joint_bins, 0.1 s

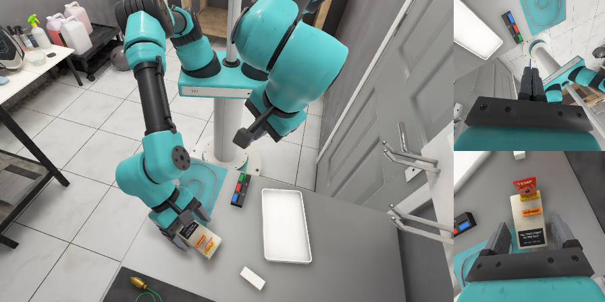R joints -7 59 59 18 40 -63, 844 -95 35, 34 54 -77, 83 -56 -3, 74. L joints -22 51 49 -3 95 -25, 710 45 250, -23 -19 -96, -73 -62 29, 0. Camera 1057 -35 615, -62 3 -78, -1 100 4

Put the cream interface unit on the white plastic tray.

128 129 128 128 127 127 201 128 128 128 128 128 128 0
